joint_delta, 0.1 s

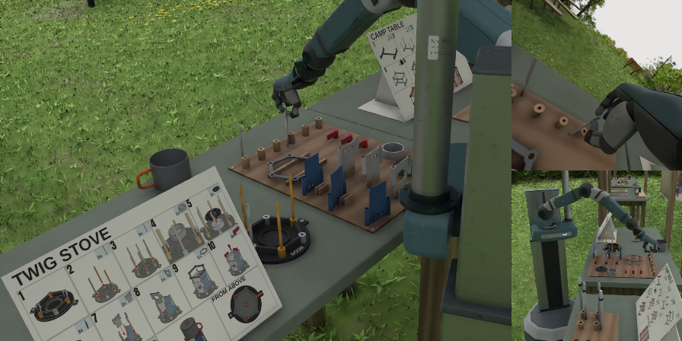R joints -55 57 74 6 0, 465 611 90, 6 9 -99, 57 82 11, 6, tips 18 32 106, 18 62 108, 7 44 74. Torso joints 655. Base. Camera -865 66 737, 78 38 -49, 39 -92 -10

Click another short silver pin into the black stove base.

R500500499500500496t500505500i501495500m500500499 B500500500
